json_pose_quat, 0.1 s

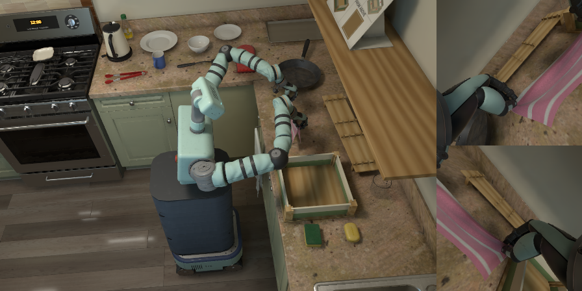R 541 73 1077, 0 0 -100, 100 1 0, 0, tips 13 37 102, 18 46 104, 4 46 104. L 538 276 1078, 0 1 -100, -100 -1 0, 0, tips 14 -39 102, 20 -47 105, 4 -45 103. Base. Camera 154 -1159 2421, -1 65 -76, 100 -6 -7
{"right": {"position": [0.541, 0.073, 1.077], "rotation": [0.000, -0.702, -0.712, -0.001], "gripper": 0.000, "thumb": [0.013, 0.037, 0.102], "index": [0.018, 0.046, 0.104], "middle": [0.004, 0.046, 0.104]}, "left": {"position": [0.538, 0.276, 1.078], "rotation": [0.002, -0.709, 0.705, 0.004], "gripper": 0.000, "thumb": [0.014, -0.039, 0.102], "index": [0.020, -0.047, 0.105], "middle": [0.004, -0.045, 0.103]}, "base": [0.000, 0.000, 0.000]}

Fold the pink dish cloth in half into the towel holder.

{"right": {"position": [0.539, 0.071, 1.090], "rotation": [0.000, -0.703, -0.711, 0.001], "thumb": [0.015, 0.053, 0.095], "index": [0.016, 0.034, 0.098], "middle": [0.004, 0.041, 0.102]}, "left": {"position": [0.536, 0.274, 1.091], "rotation": [0.001, -0.709, 0.705, 0.004], "thumb": [0.016, -0.053, 0.094], "index": [0.017, -0.033, 0.099], "middle": [0.004, -0.041, 0.101]}}
